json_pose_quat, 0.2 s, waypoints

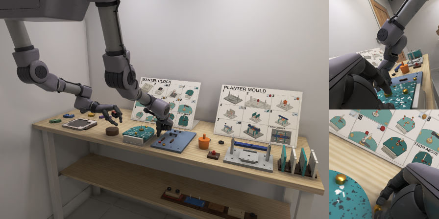R 505 -199 17, 3 22 -97, 100 -2 3, 1, tips 15 34 124, 21 57 125, 5 44 68, -11 41 61, -27 39 55. L 379 -18 95, 1 -65 -76, -43 68 -59, 6, tips 15 -32 124, 22 -61 125, 5 -44 74, -11 -40 66, -27 -38 59. Base. Camera -583 -695 511, 88 38 -28, 40 -92 2
{"right": {"position": [0.505, -0.199, 0.017], "rotation": [0.067, -0.707, -0.698, -0.090], "gripper": 0.001, "thumb": [0.015, 0.034, 0.124], "index": [0.021, 0.057, 0.125], "middle": [0.005, 0.044, 0.068], "ring": [-0.011, 0.041, 0.061], "little": [-0.027, 0.039, 0.055]}, "left": {"position": [0.379, -0.018, 0.095], "rotation": [0.072, 0.209, -0.915, 0.337], "gripper": 0.006, "thumb": [0.015, -0.032, 0.124], "index": [0.022, -0.061, 0.125], "middle": [0.005, -0.044, 0.074], "ring": [-0.011, -0.040, 0.066], "little": [-0.027, -0.038, 0.059]}, "base": [0.000, 0.000, 0.000]}

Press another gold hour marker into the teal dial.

{"right": {"position": [0.515, -0.197, 0.017], "rotation": [0.057, -0.673, -0.733, -0.081], "gripper": 0.000, "thumb": [0.015, 0.039, 0.123], "index": [0.022, 0.054, 0.125], "ring": [-0.012, 0.041, 0.061]}, "left": {"position": [0.380, -0.018, 0.095], "gripper": 0.005, "little": [-0.027, -0.038, 0.058]}}
